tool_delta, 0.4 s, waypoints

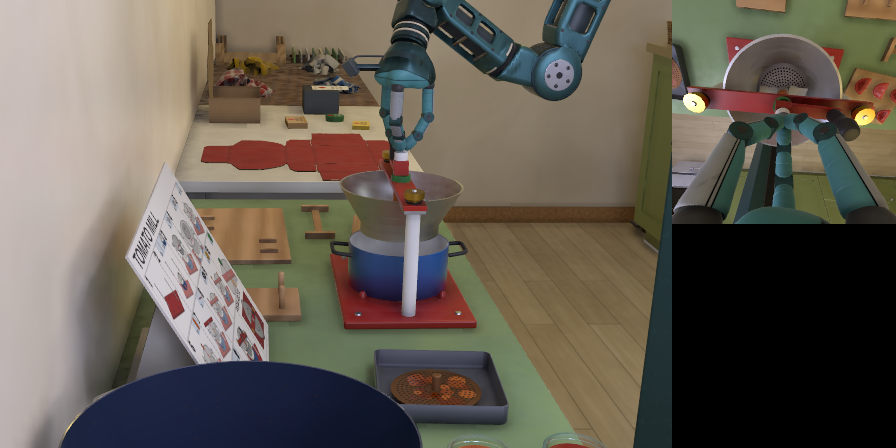R 116 331 1542, -1 100 0, 35 1 94, 0, tips 0 -7 153, 6 4 154, -7 4 153. Base. Camera 1356, 1 30 96, 100 -2 0

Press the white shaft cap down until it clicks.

R499501514499499500500t500508496i489494494m510494495 B500500500
